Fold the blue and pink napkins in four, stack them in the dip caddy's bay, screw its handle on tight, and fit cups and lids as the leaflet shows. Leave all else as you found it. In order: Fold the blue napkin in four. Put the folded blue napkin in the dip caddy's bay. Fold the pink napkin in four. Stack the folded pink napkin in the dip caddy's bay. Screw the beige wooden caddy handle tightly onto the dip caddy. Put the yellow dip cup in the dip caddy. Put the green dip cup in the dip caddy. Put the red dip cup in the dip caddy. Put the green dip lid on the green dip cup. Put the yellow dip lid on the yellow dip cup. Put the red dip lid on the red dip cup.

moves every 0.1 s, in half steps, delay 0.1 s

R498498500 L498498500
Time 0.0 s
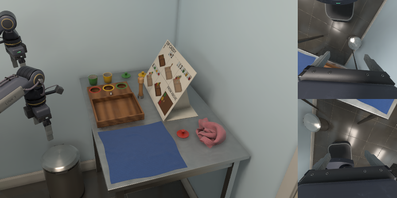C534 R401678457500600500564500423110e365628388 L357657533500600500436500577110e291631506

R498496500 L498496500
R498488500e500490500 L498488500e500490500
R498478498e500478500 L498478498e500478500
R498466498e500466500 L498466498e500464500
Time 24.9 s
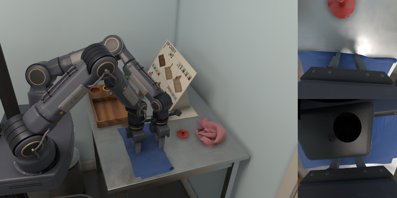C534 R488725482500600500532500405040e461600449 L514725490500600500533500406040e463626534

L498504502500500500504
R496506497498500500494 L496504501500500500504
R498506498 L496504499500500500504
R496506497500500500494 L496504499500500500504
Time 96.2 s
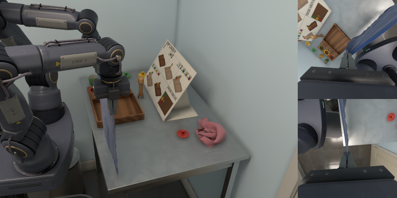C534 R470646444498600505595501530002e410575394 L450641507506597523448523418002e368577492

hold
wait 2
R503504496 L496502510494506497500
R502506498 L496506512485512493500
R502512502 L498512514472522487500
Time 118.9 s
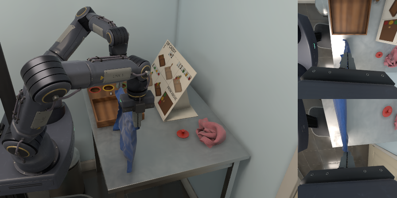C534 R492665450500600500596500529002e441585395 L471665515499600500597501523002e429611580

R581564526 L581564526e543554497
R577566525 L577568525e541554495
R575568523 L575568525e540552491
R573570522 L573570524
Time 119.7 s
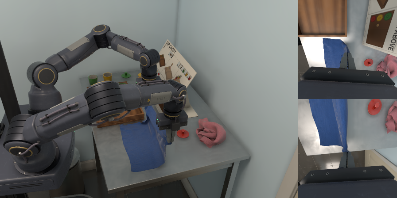C534 R524693460500600500596500529002e470609408 L503693525500600500597500522002e444631577

R523524506 L521524508
R510510504 L510510504
L502502500e507512497
R498498500e504508499
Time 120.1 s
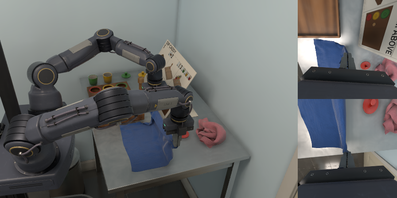C534 R530699462500600500596500529002e474614411 L508699527500600500597500522002e447635576

Re505510497
hold
hold
hold
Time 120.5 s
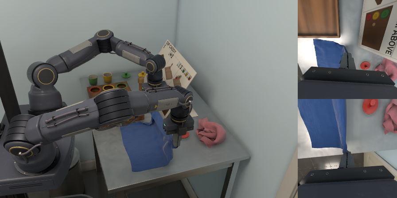C534 R530699462501600500596499529002e475615411 L508699527500600500597500522002e447636576

hold
R498500500 L498498502506510501500
R499500504 L499500504514520500500
R499502506 L501500504527534498500
R498502510500498502500 L501502508535544498500
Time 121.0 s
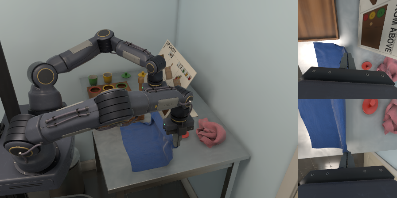C534 R530699462501600500596499529002e475615411 L509699527500600506599499514002e448635574

R500504510 L501502508541552499500e520484465
R500502510498498500500 L503502509539550498500e517488468
R501502508 L503500507531540497500e515492474
R499500506 L501498504521526497500
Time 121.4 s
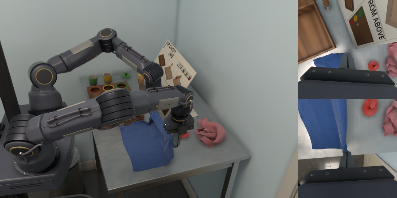C534 R530700464500600499595500530002e476617413 L509700529508595532598499479002e452631568

L500498502510514500500
hold
hold
hold
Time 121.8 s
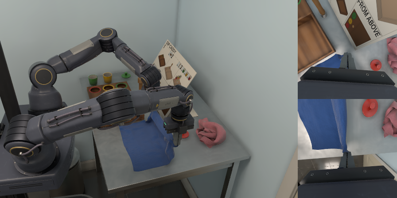C534 R530700465500600499595500530002e476617414 L510700530511592537595501470002e453630566

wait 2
R494496499 L494496501494492499500
R490494498 L492494501486480500500
R485490495502502500500 L486490500471466501500
R477486492 L480486499463454502500
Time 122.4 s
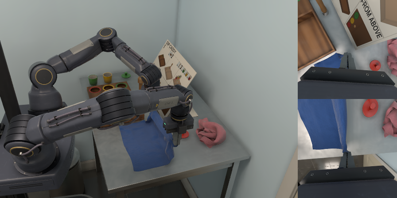C534 R530700465500600499595500530002e476616414 L509700530509594533597499476002e452630567

R469484491500504500500 L474486498459448501500e469518550
R461488489 L465488492461452502500
R444496482500502502500 L447496487469464501500
R427504478 L428504480482478501500
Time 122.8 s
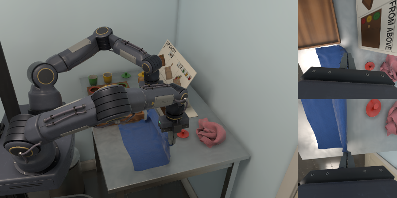C534 R524697463500600500596500528002e473612410 L504697529501600508599498510002e445632577

R411516473 L413518473e466500533
R409530473 L409530473e476506524
R411548473 L411548473e482514521
R419558476 L421560477e491520515
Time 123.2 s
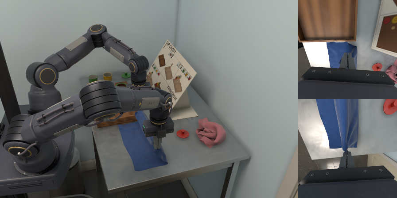C534 R508701458500600500596500528002e466605403 L488701524501600500598499520002e438632584

R430572480 L430574480e498530512
R440578482 L440578482e505540507
R458570487 L458568487
R471558491500500498540 L471558491500498500540
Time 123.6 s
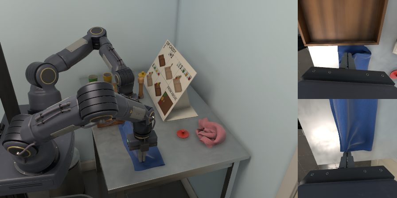C534 R493715454499600500596501528002e466605401 L474715520500600500598500520002e437637586

R484538497500500498540 L485538495500498500540
R490522498500500500540 L492524497500500500540
R494508497500500500540 L494510499500500500540
R494504497500500500527 L494504499500500500540
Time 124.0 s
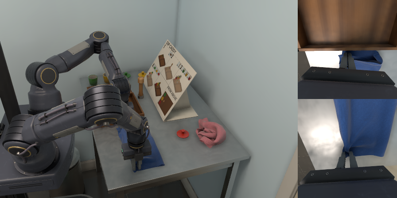C534 R489724453500600500596500528019e469608403 L470724519500600500598500521002e438642586

R492502497 L494502499500500500532
R492502497 L494500497
R492500497 L492498497
R492494497 L492494497
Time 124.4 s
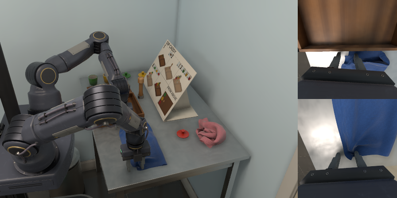C534 R488724453500600500596500528046e469608403 L469725518500600500598500521042e438642586

R492478499 L494476499
R494460501500504500500 L498458498500504500500e494480501
R488446508500516500500 L513446492500514500500e501478494
R483442519500530500500 L533444485500528500500e510480488
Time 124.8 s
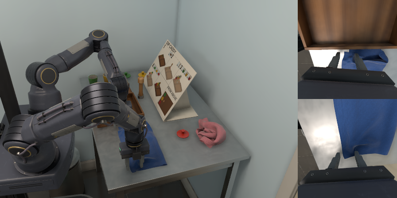C534 R487721452500600500596500527046e466605402 L468720518500600500598500520046e438639586

R472450532500548500500 L561450478500548500500e529490470
R464460543500562500500 L580460469500564500500e543502459
R459466552500574500500 L593466463500574500500e551510450
R460470554500578500500 L592470461500578500500e552512444
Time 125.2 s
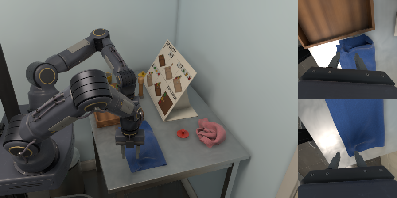C534 R482710458500600500600500496046e461597406 L479710514500600500599500489046e443637581

R471476554500578500500 L578476460500578498500e548512443
R481482556500578500500 L564482456500580498500e543516446
R494492560500578502500 L546490455500580498500
R506496560500578500500e509506552 L532496453500578498500
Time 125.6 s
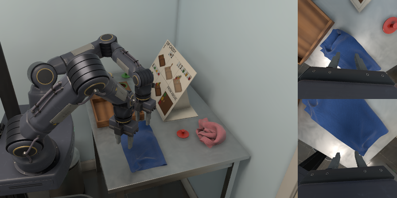C534 R476705470500600500583500444046e458592416 L496705506500600500579500438046e453640570

R510498559500576500500e509508552 L524498453500574498500
R511498555500570500500 L522500455500568498500
R508500540500552500500 L516498466500552500500
R506500527500534500500 L510498477500536500500
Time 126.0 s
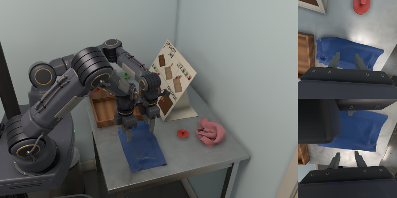C534 R478705482499600500543500410046e459593428 L503705496500600500537500407046e459642561

R502498512502518498500 L502498488500518500500
hold
hold
hold
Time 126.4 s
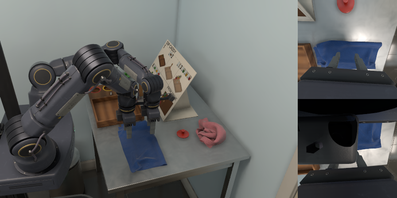C534 R479705486500600501527501404046e459593431 L504705493500600500521500402046e460642557

hold
R504516503 L506514503500498498500e502520502
R509534506498498500500 L513534506500494498500e504526499
R515558509 L520558512500490500500e504538499
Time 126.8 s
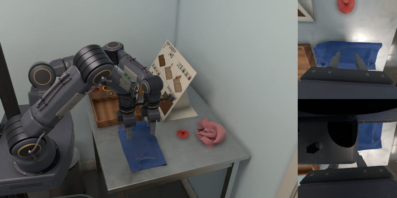C534 R480707486500600501527501404046e459594432 L505707493501600500522500402046e460643558

R516572511500498500500 L522572512500488500500
R511570506500498500500 L515570507
R506560503 L508560503500496498500
R500538502 L500538500
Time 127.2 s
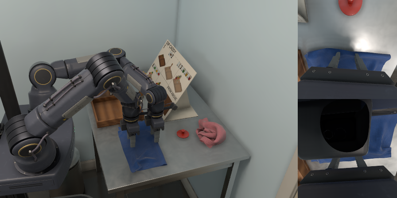C534 R483721488499600500529500404046e466602438 L509721495500600500528500404046e461651557

R498522500 L498522500
R498508500
R496506497 L500504500
hold
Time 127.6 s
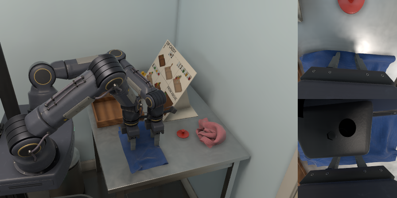C534 R483725488500600500529500404046e467605441 L509725495501600500528500404046e461653557

L498504500
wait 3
R498506498500500502494 L498504500500500500494
L496504499
hold
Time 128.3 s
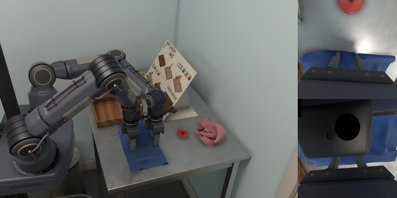C534 R483725488499600500529500404045e467605441 L509725495501600500528500404046e461653556

R498506498500500500494
R496506497 L498504500500500500494
R496506497500500500494
R498506498 L496504499500500500494
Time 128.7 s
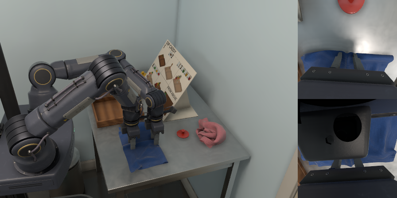C534 R483725488500600500529500404029e467605441 L509725495501600500528500404035e461653557

R498506498500500500494 L498504500
R496506497 L498504500500500500494
R494506497500500500494
L498504500500500500494
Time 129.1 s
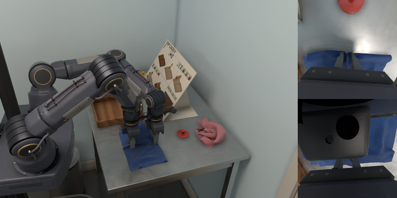C534 R483725488500600500529500404018e467605441 L509725495501600500528500404023e461653557

R496506497498500500494
L498504500500500500494
R496506497500500500495
L498504500500500500496
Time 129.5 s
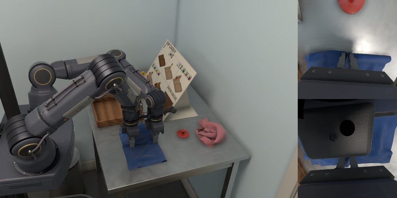C534 R483725488500600500529500404007e467605441 L509725495501600500528500404012e461653557

R497506495500500502497
L498504500500500500497
hold
L498504502500500500497
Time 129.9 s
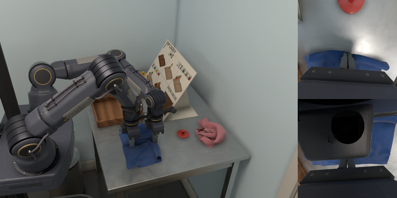C534 R483725488500600500529500404003e467605441 L509725495501600500528499404002e461653557

R496506497498500500497
hold
hold
R497504495 L498502500
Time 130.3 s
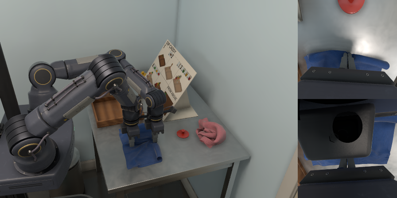C534 R483725488500600500529500404003e467605441 L509725495501600499528499404002e461653557

R497496495 L498494500
R499486496 L498484500e500498500
R498466498 L496464499e500488500
R498446500 L494446499e497476504
R500436502 L494436499e498466502
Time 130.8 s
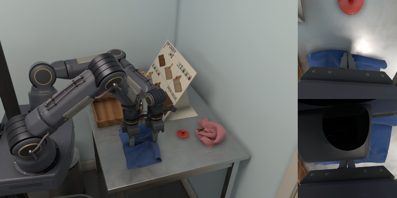C534 R483722488500600499529499404003e466603440 L509722495501600500528499404002e461652557

R502434500 L494434499e498466500
R500446500 L496446497e498478500
R500462500 L496460497e501486496
R498480500 L498478500e501488496
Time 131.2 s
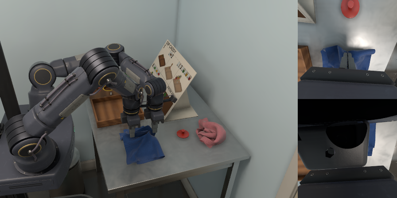C534 R483709488500600499529499404003e462597435 L508709495501600500528499404002e460645558

R498490500 Le500494498
hold
hold
hold
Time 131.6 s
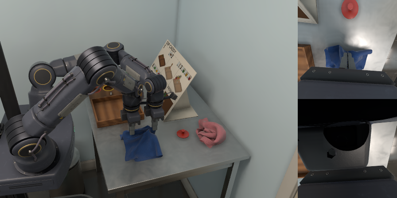C534 R483706488500600499529499404003e461596434 L508706495501600500528499404002e460644558

R498492502 L496490499
R496480501502500500500 L494480501
R491464505 L491464505
R487452504 L487452508502498502500
R482440511500494500500 L477440514502494502500
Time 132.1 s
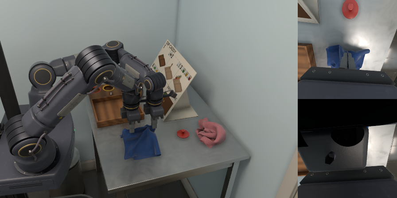C534 R483703488499600500529500404003e460594433 L507703496501600500528499404002e460641558

R475434514500488498500 L468434521500488502500e479468527
R467430517500480498500 L456430533500480500500e471466538
R460432520500474500500 L447430540500474500500
R454438523500466502500 L437436548502466502500
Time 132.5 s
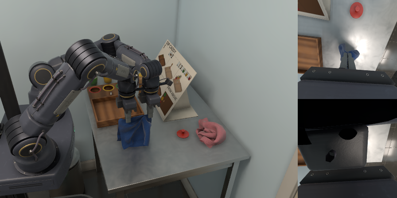C534 R478690491500600500536500407003e454588430 L502690500500600500536500407002e455634563

R447446528502458502500e489490492 L428446557501458504500
R442460531502452502500 L419460561501452504500
R444472531501450504500 L414470563499450506500e426468565
R441478535501448506500 L410478566501448508500e418472563
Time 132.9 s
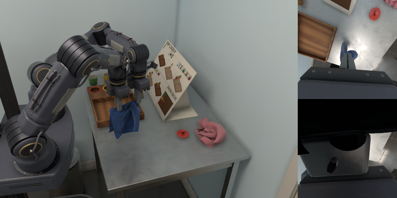C534 R468679496499600501561501421003e450586428 L487679511499600500561501420002e443624575

R439484536501448508500 L408484568500448510500e411472560
R439490538500448510500 L404492565500448512500e406470551
R441494539500448512500 L402496563500448512500e401472546
R442498541500450514500 L403498561502448514500e396472537
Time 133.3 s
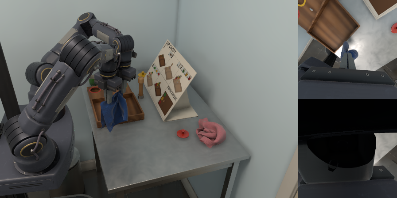C534 R456675504494600500585505448003e451587432 L469675525494600499585505447002e425618587

R442500543502450514500 L401498558504448515500e391472530
R443500547504448515500 L399498558503446517500
R446500546506450513500 L402500552504450515500
R446502544506454513500 L409502550504454515500
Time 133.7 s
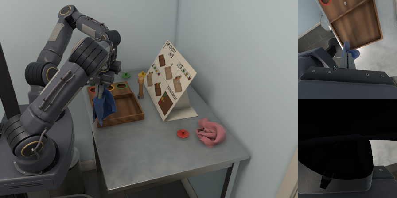C534 R445675513485599496597514482003e456592441 L449675537485599496597514482002e402612594

R451502540504460513500 L416502543504458513500e401488500
R455504537504464513500 L422502540504464513500
R458504535504470511500 L429504537504470513500
R462504530505476509500 L442504529504476511500
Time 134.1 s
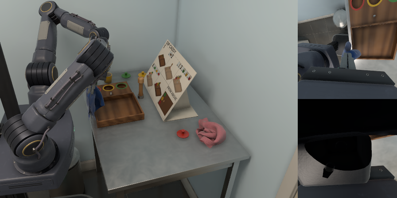C534 R434676522477597493596524512003e458598451 L431676547478597493597523512002e380608594

R469504525503482507500 L454504523503482507500
R475506518503488505500 L462504518503488505500
R479504515501490504500 L469504513501490504500
R484502510502492502500 L478502509501492504500
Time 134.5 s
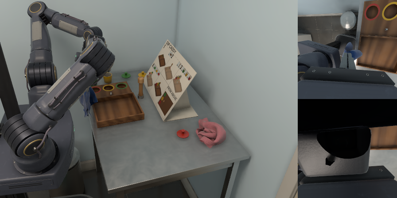C534 R428677528473596492592528526003e458602458 L421677552473596491593528526002e368609593

R489502506 L487502504
R494500501502498500500 L494500501
hold
hold
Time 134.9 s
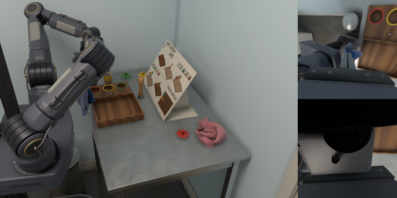C534 R426678530472596491591529529003e457603460 L418678554472596491591530529002e365610592

hold
hold
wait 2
R499498496 L499498496
hold
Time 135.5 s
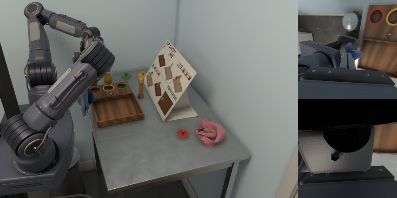C534 R426678530472596492591529530003e457603460 L418678554472596491591530529002e365610592

hold
hold
hold
R488510496497500506500 L488510496499498506500
R479522492496500512500 L479524492498498512500
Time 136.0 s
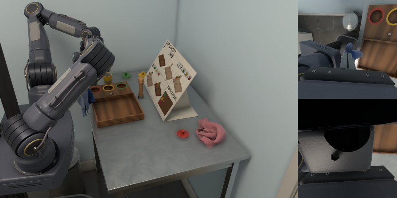C534 R426678530472596492591529529003e457603460 L418678554472595491591530529002e365610592

R475544490495500515500 L473544491495500515500
R481558493495500517500e526548515 L479556492495500515500
R504562499e525552518 L504560499
R537548510500500502500 L537548510
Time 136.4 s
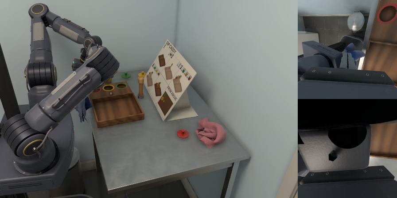C534 R422688529462592488587540528003e461609462 L414687553462592488587540528002e369612594

R568528520503500492500 L568530520503500492500
R589512525504500487500 L587512527506500487500e554524517
R597502528507500483500 L597500528507500483500e553520513
R603502529509500481500 L603502529509500481500e555518509
